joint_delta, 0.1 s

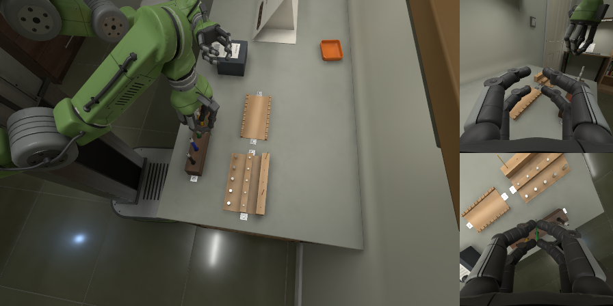R joints -31 -20 82 55 109 151 -87, 451 -14 215, 12 -9 -99, -62 -78 0, 0, tips 19 -7 147, 18 8 147, -18 7 146, -18 -7 146. L joints 45 -15 58 33 135 -132 34, 477 251 190, 49 -87 0, -87 -49 0, 18, tips 18 17 147, 18 -17 147, -18 -17 147, -18 17 146. Torso joints 776. Base. Camera 561 -295 716, -7 37 -93, 100 6 -5

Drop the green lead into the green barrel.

R438475518506474531535501t500502499i500498499m500499500r500501500 L500500500500499501500499t500500500i500500500m500500500r500500500 B500500500
